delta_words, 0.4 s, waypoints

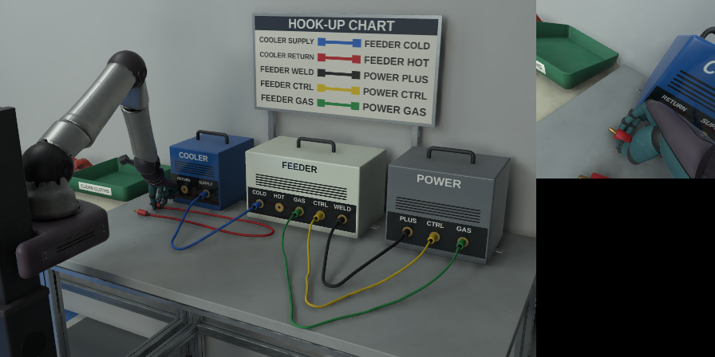R -379 710 1916, -19 97 16, 41 -7 91, 13, tips 15 32 124, 23 61 125, 5 60 125, -10 40 59, -21 40 53. Base. Camera 1547, -1 31 95, 100 2 0

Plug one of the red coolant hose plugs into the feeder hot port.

R left 19 up 22 near 5 tipnear 2 cw 17 close 13t501517495i499491497m500493497r500501498l500502498 B500500500
